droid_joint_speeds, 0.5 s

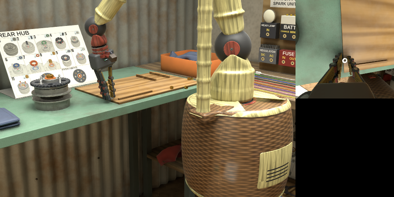R joints -40 10 32 99 -12 45 43, 428 284 871, 2 -18 -98, 11 -98 18, 18. Torso joints 152. Base. Camera -975 1071 1306, 79 -55 -27, -57 -82 -1

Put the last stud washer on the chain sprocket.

[0.00, -0.02, -0.02, 0.00, 0.01, 0.03, -0.01, 0.87, 0.000, 0.000, 0.000, 0.000]
